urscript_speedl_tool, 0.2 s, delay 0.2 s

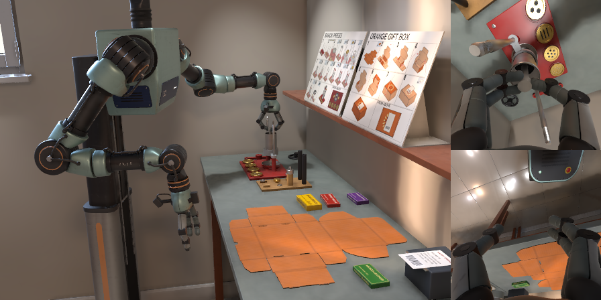R -121 565 1208, 14 99 -1, 12 0 99, 74, tips 0 -46 145, 12 45 147, -12 45 147. L 188 460 2092, -2 100 0, -92 -2 38, 9, tips 0 14 129, 12 -11 130, -12 -12 130. Base. Camera 645, -1 25 97, 100 4 0

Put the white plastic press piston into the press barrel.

speedl(in_tool([0.000, 0.000, 0.000, 0.00, 0.00, 0.00]), a=5) # right
rq_move(105) # right
set_thumb([0.000, 0.000, 0.000]) # right
set_index([0.000, 0.000, 0.000]) # right
set_middle([0.000, 0.000, 0.000]) # right
speedl(in_tool([-0.002, 0.000, 0.001, 0.00, 0.00, 0.00]), a=5) # left
rq_move(229) # left
set_thumb([0.000, 0.023, 0.006]) # left
set_index([0.000, -0.021, 0.006]) # left
set_middle([0.000, -0.021, 0.005]) # left
set_base([0.000, 0.000, 0.00])
